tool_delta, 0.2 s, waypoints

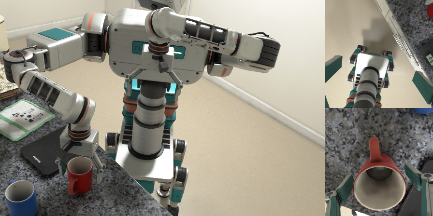R -164 826 719, 0 100 -1, -99 0 16, 109. L 43 629 912, 0 100 0, -100 0 2, 144. Camera 877, 7 59 80, 99 -12 0

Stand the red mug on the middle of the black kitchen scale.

R500500500501499500456 L500500500
